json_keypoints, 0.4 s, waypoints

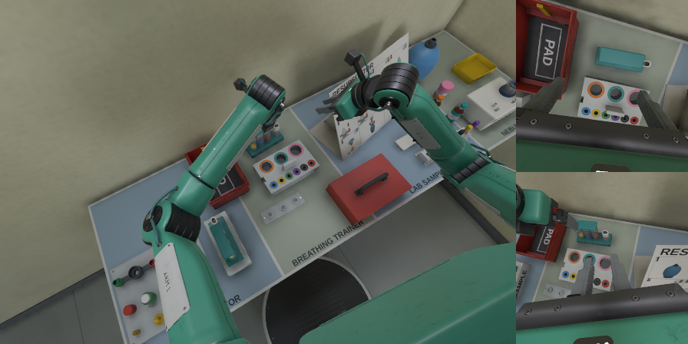R 585 -165 335, 57 30 -76, 46 -89 0, 25. L 659 11 238, 25 5 -97, 18 -98 -1, 110. Base. Camera 234 160 895, 39 -12 -91, -40 -92 -5
{"right": {"points": [516.2, -201.4, 426.8, 574.4, -145.6, 335.2, 595.3, -185.4, 335.2]}, "left": {"points": [629.0, 5.0, 354.2, 670.4, -53.0, 237.8, 647.3, 75.0, 238.5]}, "base": [0.0, 0.0, 0.000]}

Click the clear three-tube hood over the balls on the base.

{"done": true}
